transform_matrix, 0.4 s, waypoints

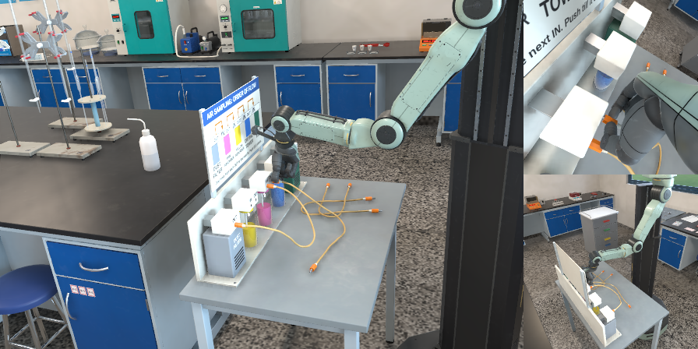R 263 -589 162, 38 0 -93, -85 -40 -34, 0, tips 22 42 128, 24 68 131, 8 54 75, -13 51 68. Base. Camera 1372 593 895, -61 -69 -39, -72 69 -9
matrix: 0.366 -0.851 0.376 0.263 -0.918 -0.396 -0.002 -0.589 0.151 -0.344 -0.927 0.162; gripper: 0.000; thumb: 0.022 0.042 0.128; index: 0.024 0.068 0.131; middle: 0.008 0.054 0.075; ring: -0.013 0.051 0.068
base: 0.000 0.000 0.000

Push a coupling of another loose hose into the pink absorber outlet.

matrix: 0.352 -0.801 0.484 0.274 -0.925 -0.377 0.048 -0.601 0.144 -0.464 -0.874 0.163; thumb: 0.025 0.063 0.117; index: 0.030 0.046 0.114
